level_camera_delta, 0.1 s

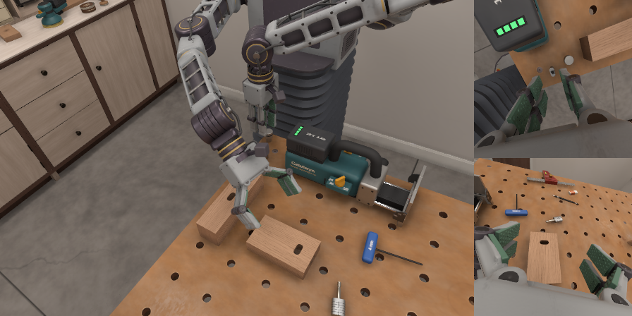R 27 594 424, 52 63 -58, -74 0 -67, 112. L 17 602 727, 0 100 0, -61 0 -79, 34. Camera 741, -7 71 70, 100 9 0

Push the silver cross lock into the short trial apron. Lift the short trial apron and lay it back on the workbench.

R500504500500500500501 L500504500
